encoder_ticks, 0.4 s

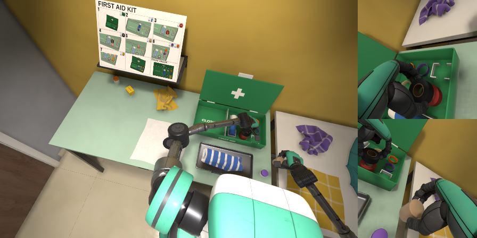R joints 46 67 -50 130 36 -70 59, 473 -207 143, 12 1 -99, 99 3 12, 33, tips 16 21 125, 24 70 125, 6 69 125, -10 43 56, -22 42 51. L joints 68 21 -71 77 52 -57 19, 596 -17 80, 1 0 -100, -81 59 -1, 46, tips 15 -16 124, 24 -77 125, 7 -78 125, -10 -42 56, -22 -41 51. Torso joints 271. Base. Camera -14 181 1019, 45 18 -87, 46 -89 5
2569,2814,1480,3530,2458,1252,2715,33,16,21,125,24,70,125,6,69,125,-10,43,56,-22,42,51,2827,2283,1245,2928,2638,1400,2264,46,15,-16,124,24,-77,125,7,-78,125,-10,-42,56,-22,-41,51,271,0,0,2048

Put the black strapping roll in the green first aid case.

2569,2813,1480,3530,2458,1252,2715,18,17,42,120,23,59,122,6,61,123,-10,43,56,-21,41,51,2817,2280,1242,2921,2630,1412,2263,32,16,-33,121,23,-68,124,7,-69,123,-10,-42,56,-22,-41,51,271,0,0,2048
